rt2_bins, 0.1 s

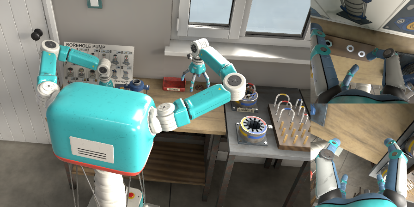R 447 -338 237, 1 1 -100, -13 -99 -1, 123, tips 0 -69 122, 69 0 123, 0 68 123, -67 0 123. L 425 158 42, -1 0 -100, 90 -43 -1, 29, tips 0 21 111, 96 0 109, 0 -21 111, -97 0 108. Camera -933 -469 1247, 74 18 -65, 25 -97 2

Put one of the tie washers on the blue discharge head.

0 128 128 128 128 128 128 6 128 128 128 128 128 128 128 128 128 128 128 128 127 129 121 128 126 128 198 128 128 128 128 128 128 128 128 128 128 128 128
